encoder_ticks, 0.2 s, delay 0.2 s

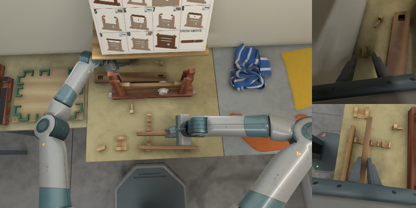R joints 102 46 -121 131 -96 43 -5, 449 -113 98, 0 42 -91, 100 -3 -2, 17. L joints 70 20 -72 50 -88 52 -56, 871 88 56, 36 -54 -76, -92 -33 -20, 49. Torso joints 682. Base. Camera 363 -51 1110, 23 -1 -97, -4 -100 0
3207,2566,673,3541,960,2542,1996,17,2849,2275,1234,2616,1044,2639,1415,49,682,0,0,2048

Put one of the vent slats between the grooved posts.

3288,2506,759,3390,1229,2638,1821,0,2849,2275,1233,2617,1044,2639,1416,49,682,0,0,2048
